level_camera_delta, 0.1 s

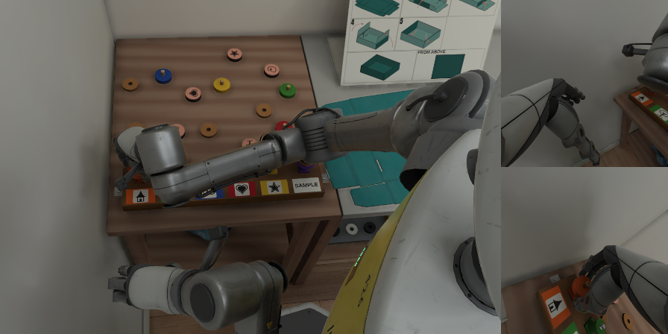R -188 870 505, 1 100 1, -64 -1 77, 42, tips 14 21 134, 26 78 135, 7 79 135, -11 47 60. L -106 792 241, -3 94 35, 100 2 4, 104, tips 9 10 133, 25 -112 135, 6 -113 135, -11 -113 131. Base. Camera 1718, 6 86 51, 100 -7 0

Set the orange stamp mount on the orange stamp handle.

R502499501498442500503t499498500i500502500m500503500r500500500 L501500501500500500500 B500500500
